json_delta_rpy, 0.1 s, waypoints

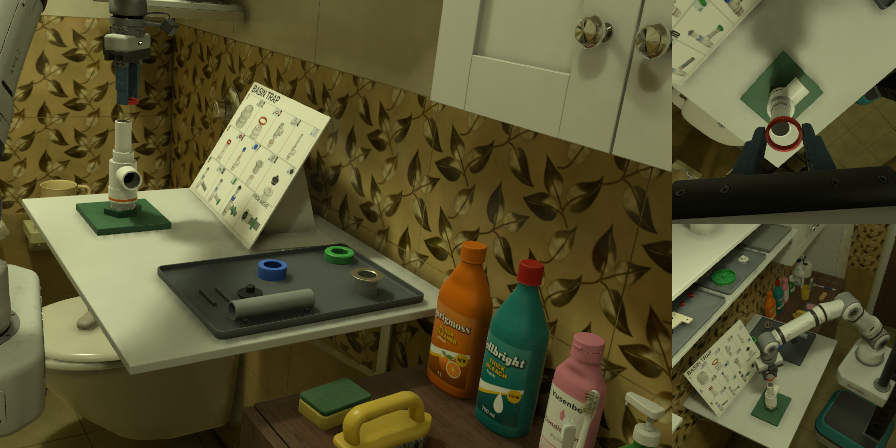R 346 552 259, 0 -1 -100, -51 -86 1, 39. Base. Camera 158 -966 525, 38 87 -31, 93 -37 9

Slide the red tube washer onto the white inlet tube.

{"arm": {"position": {"x": -7.7, "y": 12.6, "z": -4.6}, "rotation": {"roll": 0.3, "pitch": 0.2, "yaw": 0.0}, "grip": 0.26}, "base": {"forward": -0.6, "left": 0.0, "turn_left": 0.0}}
